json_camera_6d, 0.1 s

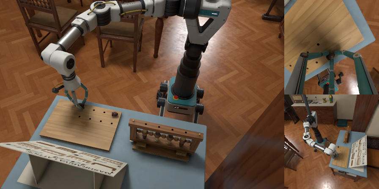R -319 53 1136, 2 65 76, -20 -74 64, 22, tips 0 -18 199, 15 9 199, -14 9 199. Base. Camera 1758, 5 -63 -77
{"arm": {"position": [-0.319, 0.053, 1.136], "rotation": [-0.980, 0.165, -0.112, -0.198, -0.738, 0.645], "gripper": 0.022, "thumb": [0.000, -0.018, 0.199], "index": [0.015, 0.009, 0.199], "middle": [-0.014, 0.009, 0.199]}, "base": [0.000, 0.000, 0.000]}

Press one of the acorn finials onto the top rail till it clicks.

{"arm": {"position": [-0.319, 0.051, 1.134], "rotation": [-0.980, 0.165, -0.112, -0.198, -0.738, 0.645], "gripper": 0.007, "thumb": [0.000, -0.013, 0.198], "index": [0.010, 0.006, 0.197], "middle": [-0.009, 0.004, 0.197]}, "base": [0.000, 0.000, 0.000]}
